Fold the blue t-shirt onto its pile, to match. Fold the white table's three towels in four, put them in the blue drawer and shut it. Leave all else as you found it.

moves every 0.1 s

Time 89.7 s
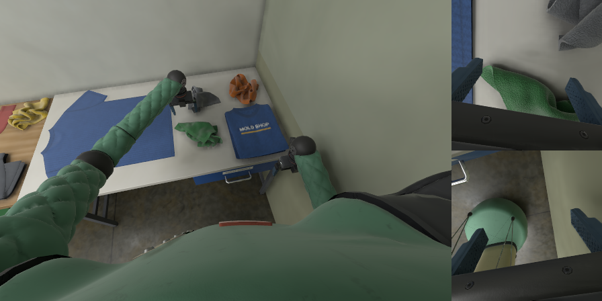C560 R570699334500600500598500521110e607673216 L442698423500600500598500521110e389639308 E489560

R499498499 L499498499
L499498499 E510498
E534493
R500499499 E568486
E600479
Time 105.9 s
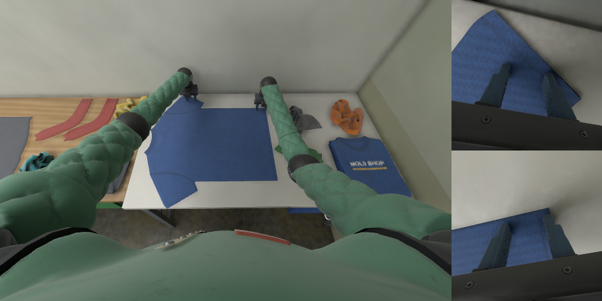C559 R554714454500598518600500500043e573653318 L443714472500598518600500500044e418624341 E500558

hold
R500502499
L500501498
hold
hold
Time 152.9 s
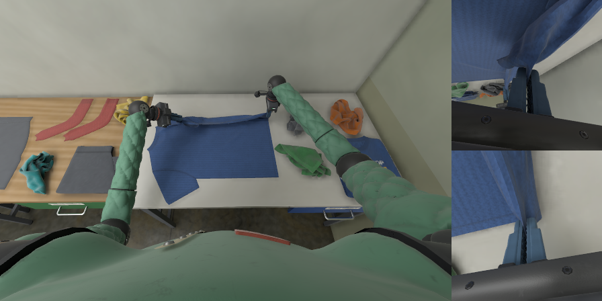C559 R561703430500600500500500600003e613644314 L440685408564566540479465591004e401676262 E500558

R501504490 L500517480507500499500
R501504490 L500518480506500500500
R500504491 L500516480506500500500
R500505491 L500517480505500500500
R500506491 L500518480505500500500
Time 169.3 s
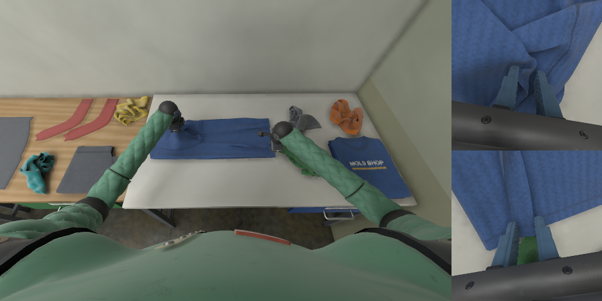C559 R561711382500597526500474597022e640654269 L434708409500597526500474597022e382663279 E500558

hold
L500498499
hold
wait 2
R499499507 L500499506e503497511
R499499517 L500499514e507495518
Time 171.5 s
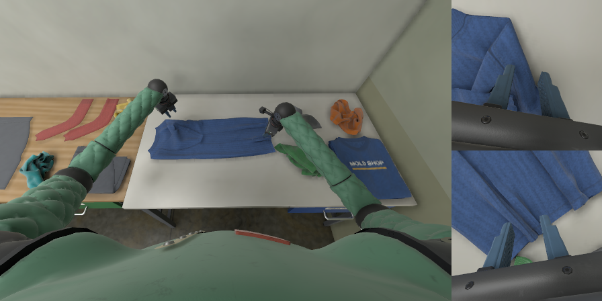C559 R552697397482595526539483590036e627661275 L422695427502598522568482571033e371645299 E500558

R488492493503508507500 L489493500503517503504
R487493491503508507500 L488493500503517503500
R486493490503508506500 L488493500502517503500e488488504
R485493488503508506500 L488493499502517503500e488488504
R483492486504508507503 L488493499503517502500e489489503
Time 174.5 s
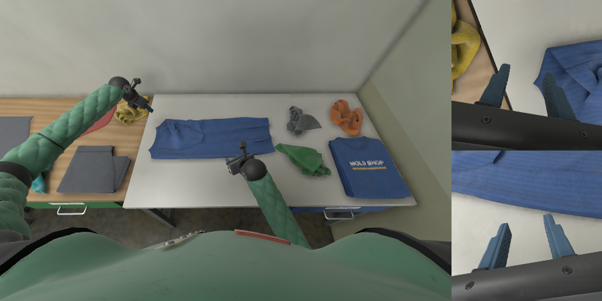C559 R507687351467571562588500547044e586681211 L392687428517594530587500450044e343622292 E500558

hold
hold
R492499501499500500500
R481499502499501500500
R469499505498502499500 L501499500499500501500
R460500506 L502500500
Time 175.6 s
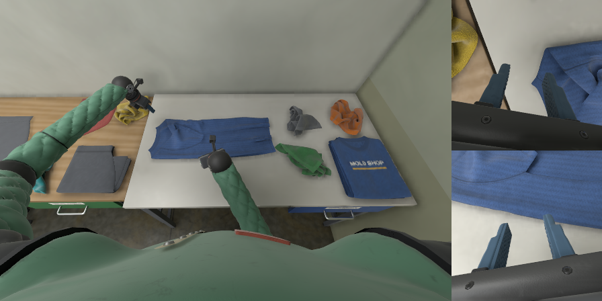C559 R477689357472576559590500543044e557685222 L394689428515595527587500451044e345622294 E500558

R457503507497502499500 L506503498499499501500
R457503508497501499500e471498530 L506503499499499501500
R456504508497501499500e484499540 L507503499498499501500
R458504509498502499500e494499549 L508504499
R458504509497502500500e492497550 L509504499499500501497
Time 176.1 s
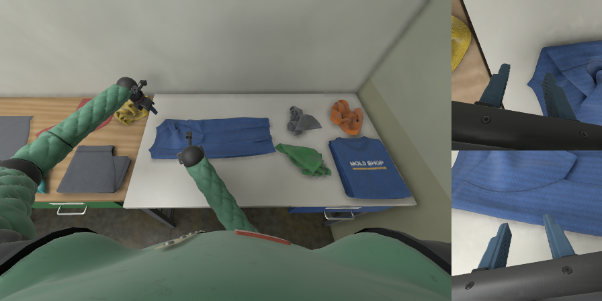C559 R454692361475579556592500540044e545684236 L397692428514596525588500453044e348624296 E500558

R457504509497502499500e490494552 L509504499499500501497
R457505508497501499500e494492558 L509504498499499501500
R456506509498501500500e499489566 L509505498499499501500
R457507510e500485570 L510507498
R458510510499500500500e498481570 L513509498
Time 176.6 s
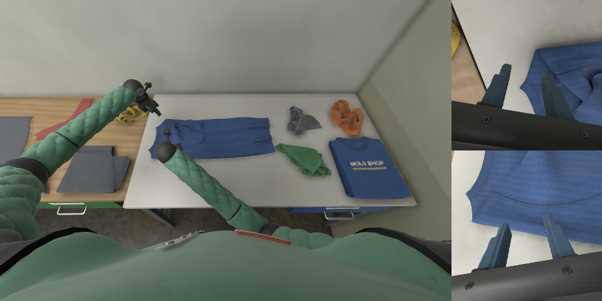C559 R430696366478582554593500537044e543680266 L401696427512597523588500453041e351626297 E500558

R460513509e491480559 L516511496
R460515510e484478552 L518513495
R461515509e479477546 L518513494
R470513507e482479537 L515511495
R478509505e483485523 L512508496
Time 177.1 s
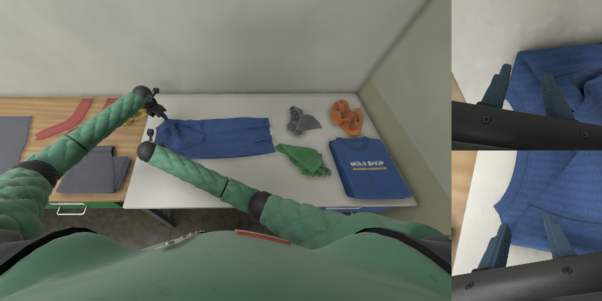C559 R410704371479582553593500537044e537670290 L410703425512597523588500453041e355630297 E500558

R489504502e487492511 L507503497
hold
hold
hold
hold
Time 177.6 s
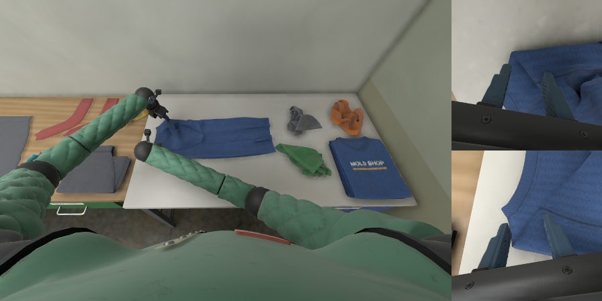C559 R407705372478582553593500538044e535668292 L411704425512597523588500453041e355631297 E500558

hold
L501499500
R501498500 L501499500
hold
hold
hold
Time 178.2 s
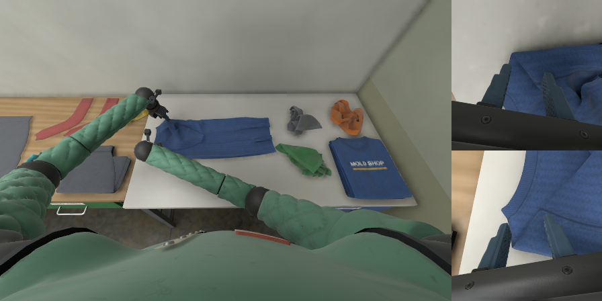C559 R407705372478582553593500538044e535668292 L411704425512597523588500453041e356631297 E500558

R500504498 L501505498
R499510497 L500513498
R498513497e494496504 L500517497
R498512498e496494509 L500515498
R500506498e497495509 L501508498
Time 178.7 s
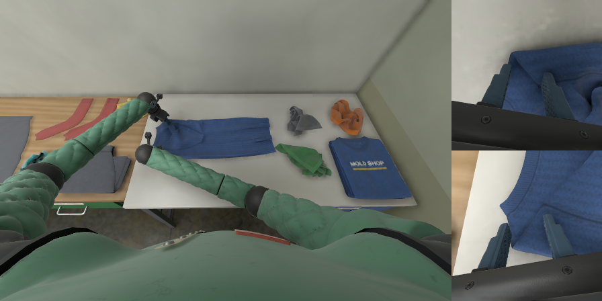C559 R406711371478582553593500538044e535668293 L411712425512597523588500453041e357633297 E500558

R501502498
hold
R501498499 L501498499
hold
L501499499
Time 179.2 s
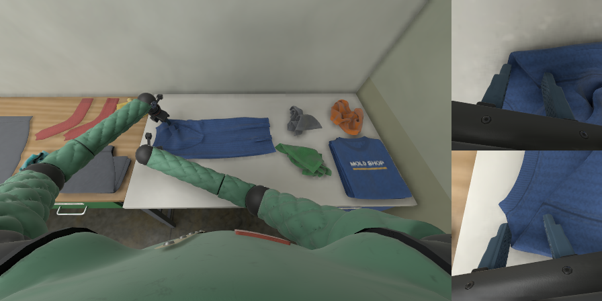C559 R406711371478582553593500538044e535668293 L411712425512597523588500453041e358633297 E500558

R501500500 L501500499
R500501501 L501501500
L501501500
R500500500 L501501500
R501500500 L501501499
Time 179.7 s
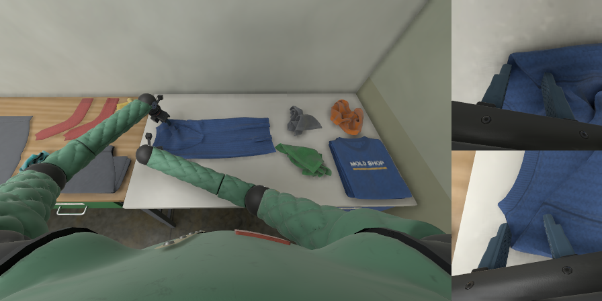C559 R406712372478582553593500538044e535667293 L411713425512597523588500453041e358634297 E500558

R500501501 L501501499
L501501499
R500500500500500500497
L501502499
R501501500500500500490 L502502499499500501492
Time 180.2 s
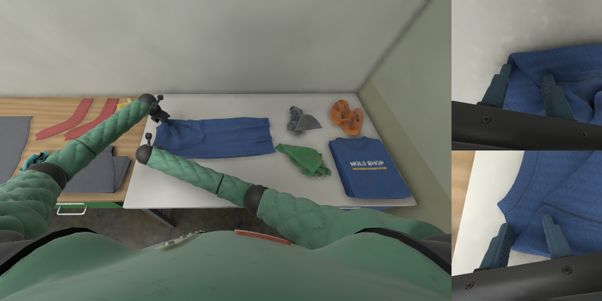C559 R405713373479582553593500538034e534667294 L411714425512597523588500453041e358634297 E500558

R503501501 L503501498
R503501501500500501494 L503501498500500500490
R504501501 L503501498501500500495
R504501501500500500494 L503501498501500501490
R504501501 L503502497500500501500
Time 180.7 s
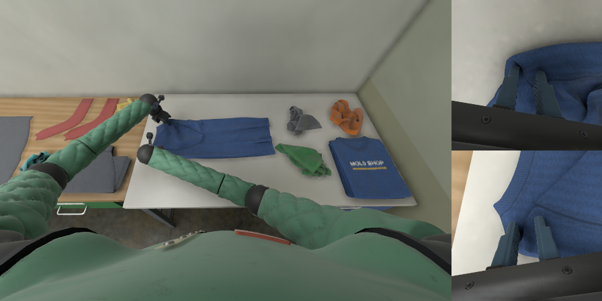C559 R406713373479582553593500538022e535667294 L412714425512597523588500453021e359634298 E500558

R504501501500500500494 L503501497500500500495
R505501501 L503501497
R505502501499500500494 L503502497500500501494
R505502501 L504501497
R504501501500500500497 L504501497500500500497
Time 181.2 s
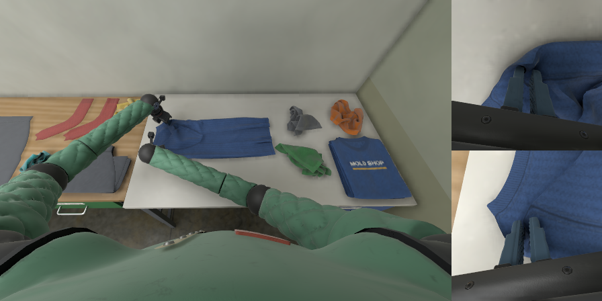C559 R408713374479582553593500538004e536667294 L414714424512597523588500453004e359635298 E500558

R505501501 L504502497
R504502501500500500495 L503501497500500500495
R504502501 L504501497
R504501501 L503502497
hold
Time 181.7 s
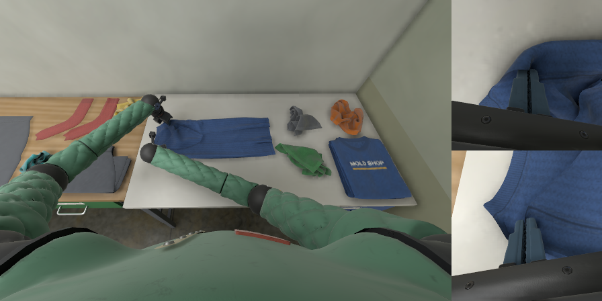C559 R409713375478582553593500538002e537668294 L415714424512597523588500453002e359635297 E500558

hold
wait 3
R500499499 L500498499
R499495499 L499495499
R497489499 L497489500
R495484498 L495484500
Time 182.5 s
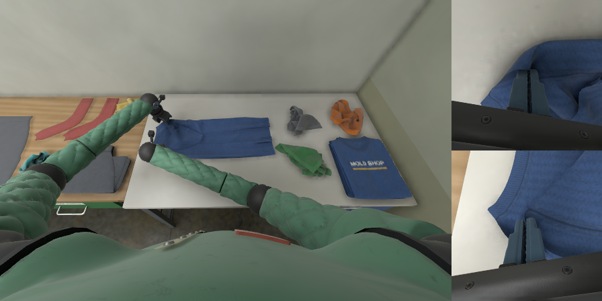C559 R408710374479582553593500538002e537667294 L414711423512597522588500453002e358634296 E500558

R495482497500500501500 L494481499
R495482497 L496482499
R496485498 L497485500
R498489499 L498489500
hold
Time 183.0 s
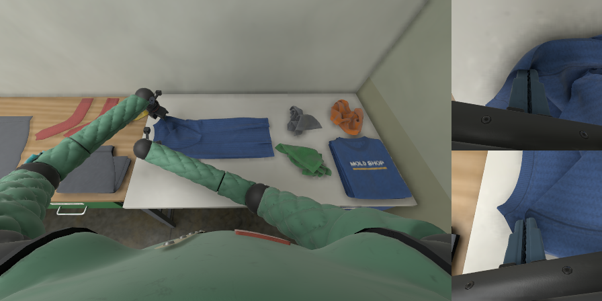C559 R406703374478582553593500538002e535667295 L412704424512597523588500453002e355631296 E500558

R500497499
hold
hold
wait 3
L501498498
hold
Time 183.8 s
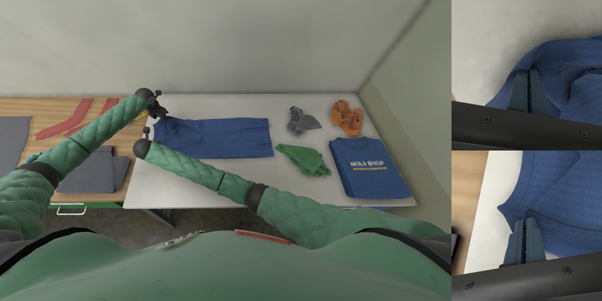C559 R406703374478582553593500538002e535667295 L412704424512597522588500453002e355631296 E500558

hold
hold
R494498499e489493507 L493498500
R485498500e484486517 L485497500
R474496500e478477529 L475495501501499500500
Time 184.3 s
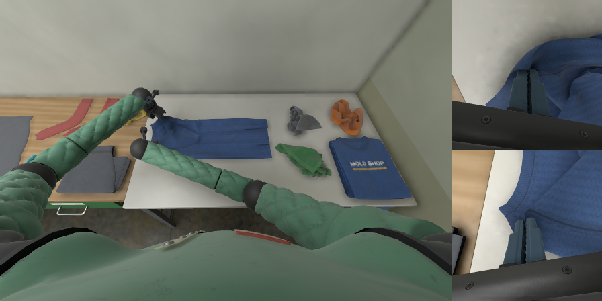C559 R402703374478582553593500538002e532665297 L407704424512597523588500453002e354630295 E500558

R470493500e476472534 L471493501
R482483500e484478526 L481484501
R500475500499500500500e497489515 L498476501
R515469499 L513471500
R522467499 L520470499
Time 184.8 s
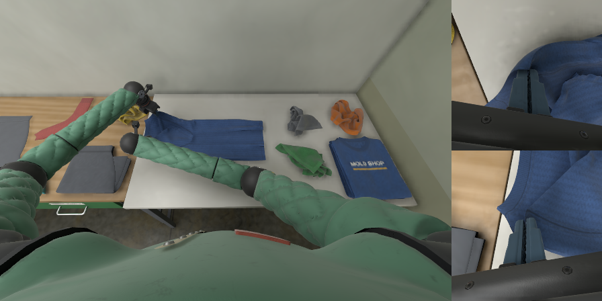C559 R398695374478582553593500538002e532657307 L403696424512596523589500454002e351626294 E500558

R525469499 L523471499
R524471499 L522473499
R523472500 L521474500
R524471500e515496510 L522473500
R525472499500501499500e515495510 L523474499
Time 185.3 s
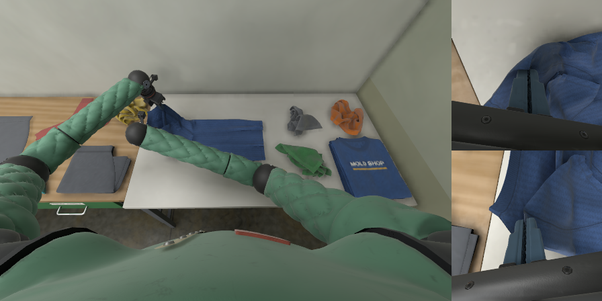C559 R411678374478582553593500537002e541658311 L415681425512596523589500454002e351625298 E500558

R526472499e514496509 L524474499
R526471499500502500500e513497508 L525473499
R526471500499502500500 L525472500
R527472500499502499500 L525473500
R527474499499502499500 L525475500
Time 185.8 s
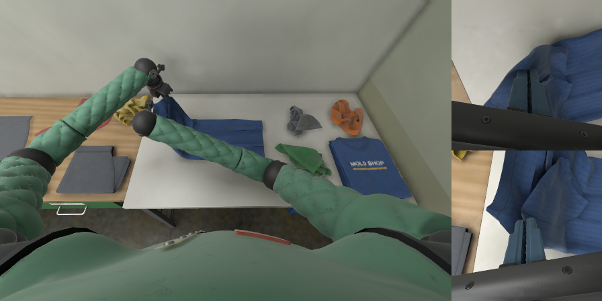C559 R424664374481583552594500535002e550657314 L427668425512597523589500454002e354623304 E500558

R527473500499502500500 L527475499
R529474500499502500500 L528476499
R530477500499502499500e515495507 L528478500
R531478500499502499500e517495507 L530479500
R532480500499503500500e518496505 L530482500500497500500
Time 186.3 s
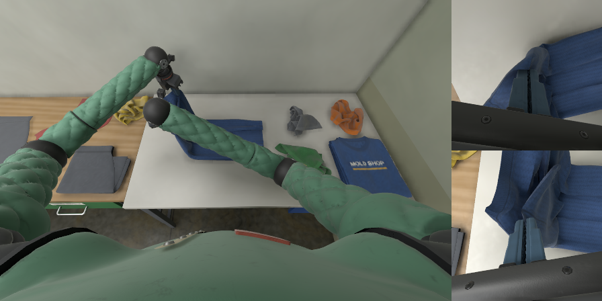C559 R439652375483584551595500532002e559656316 L441657425512597523589500454002e360623311 E500558

R533482499499503500500 L532484500500493500500
R535484500499503499500 L531485500500490500500
R535485500498502499500 L533486500500489500500e524502519
R535487500498502499500 L532487500500489500500e525502519
R536488500498503499500 L533488500500489500500
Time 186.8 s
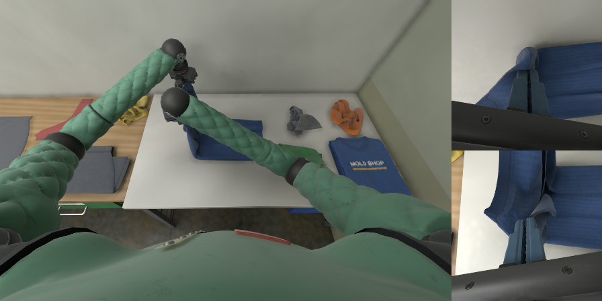C559 R457645376486585550596500527002e570656316 L457650426507597525596500471002e370624319 E500558

R537490500498503499500 L534491500500489500500
R537494500498503499500 L534494500501489501500
R537500499498503500500e527499495 L534499500501493500500
R536506499498502500500 L533505500500497500500
R534512500498502499500 L532511500
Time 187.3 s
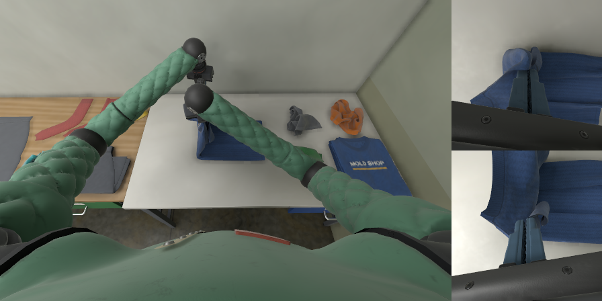C559 R475645376489587547597500523002e584656313 L474651427504597526599500484002e384627326 E500558

R532517500497502499500 L530515500
R530521500497502499500 L528518499
R529522499498502499500 L526520500
R528523499498502500500 L525522499
R528525499498502500500 L526522499
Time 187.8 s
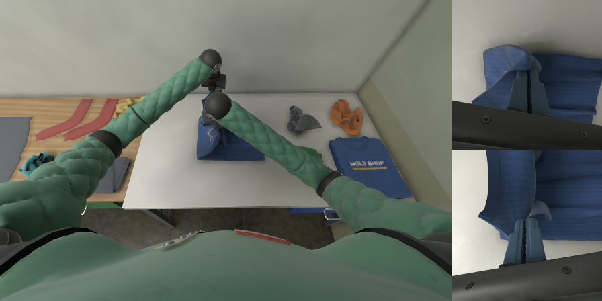C559 R490657377491590543598500520002e597659304 L488662428504597525599500484002e394632328 E500558

R528525500498502500500 L526522500
R528525499498502499500e524500486 L526522500
R528523499 L525522499
R527522499 L525520499e523504505
R527522500 L524519500501500500500
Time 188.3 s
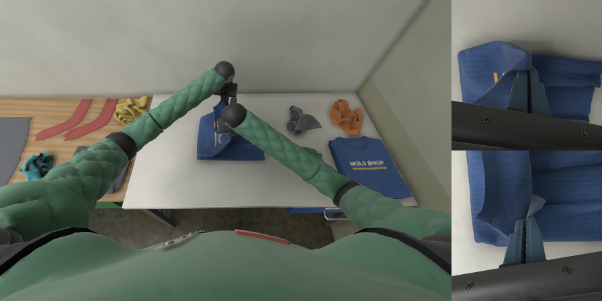C559 R504670377493591541598500518002e610659295 L501674428504597526599501484002e405636329 E500558

R527524500 L524520500
R526524499e518501480 L524522499
R525524499e514504478 L523521500
R525524499 L522521499
R524525500 L522521499
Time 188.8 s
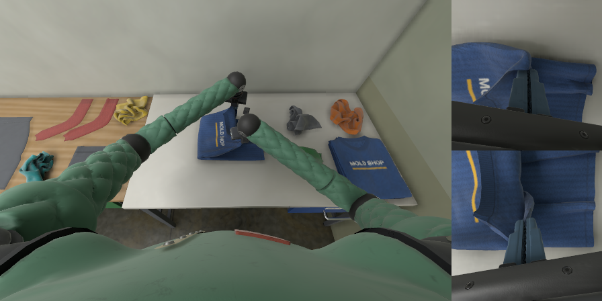C559 R518683378493591542598500518002e621660283 L513686429504597526599501483002e416639330 E500558

R524526500 L521522499
R523525499 L520523499
R519519499 L516518499
R513515499 L511512499
R506507499 L505505499
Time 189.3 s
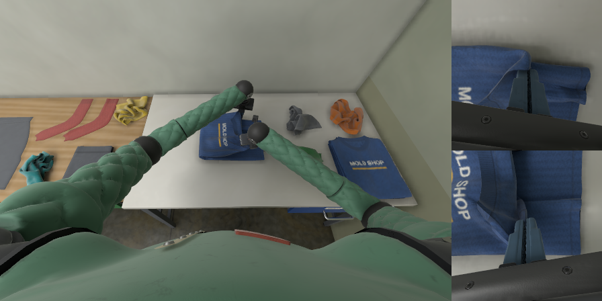C559 R528695378493591542598500518002e628658276 L522696429504596526599501483002e425642329 E500558

hold
L499498499
hold
hold
hold
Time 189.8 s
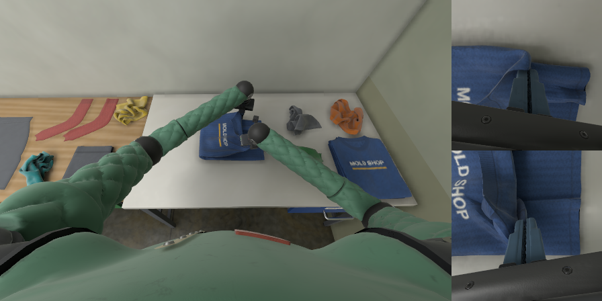C559 R528695378493591542598500518002e629658275 L522696429504596526599501483002e426642329 E500558

L499498499
R498498499 L498498499
hold
hold
R499499499
hold
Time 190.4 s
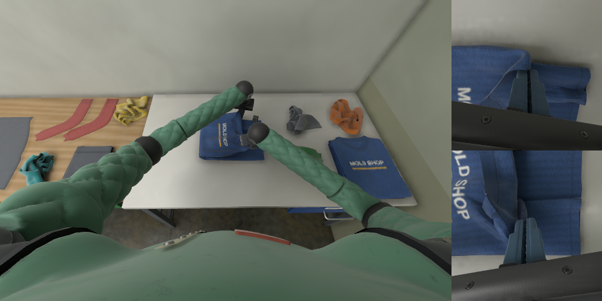C559 R528695378493591542598500518002e629658276 L522696429504596526599501483002e426642329 E500558

hold
hold
R503500498499501503500 L502500498500499503500
R507502497499501507500 L506501496500499507500
R512505495499502511500 L511503494500499511500
R515506494498502515500 L514505493500498514500
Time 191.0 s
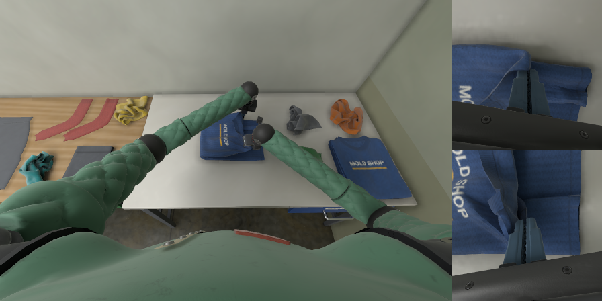C559 R531696377485590540598509516002e633658271 L525697428495597526598509484002e431641331 E500558

R516508494497502517500 L516506493500497516500
R516508495497502517500 L515506494501497517500e544484512
R515509494498502516500 L514507494501498517500
R513508493498502516500 L513507495501498517500
R513508493497501517500 L513508494501498517500
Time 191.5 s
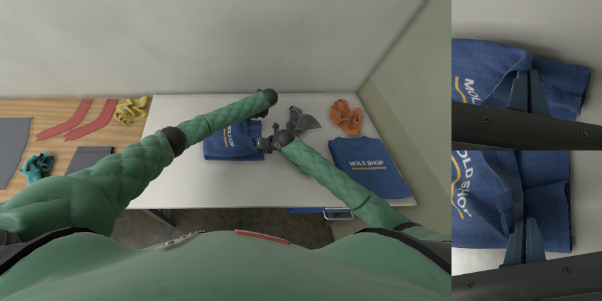C559 R539702374461584537592538511002e642654258 L532702426465590525592538489002e450635336 E500558

R512508494497501517500 L514508495501498517500
R511507495498501514500 L512506496501498513500
R506505495499500509500 L508504497501499509500
R503502497499500505500 L502502497500500505500
hold
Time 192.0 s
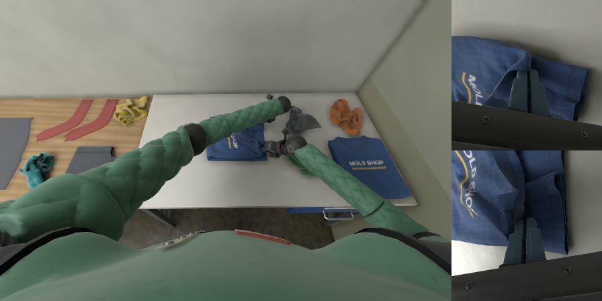C559 R543706373444575534582557509002e646651252 L537706424446581525582557491002e467631336 E500558

R498498499500500500500 L498498499500500500500
hold
hold
hold
hold
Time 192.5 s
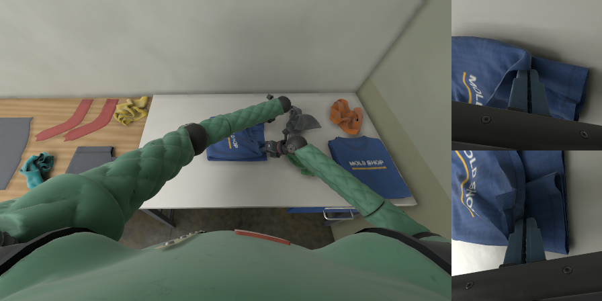C559 R543705373444575534582557509002e647651251 L537706424446581525582557491002e468631336 E500558

hold
hold
hold
hold
hold
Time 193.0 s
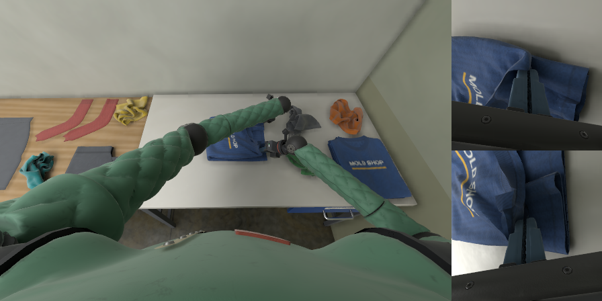C559 R543706373444575534582557509002e647651251 L537706424446581525582557491002e468631336 E500558

R503503498500500500520 L504501498501500500520
R506507497 L508504497
L506503497
L501500498
hold
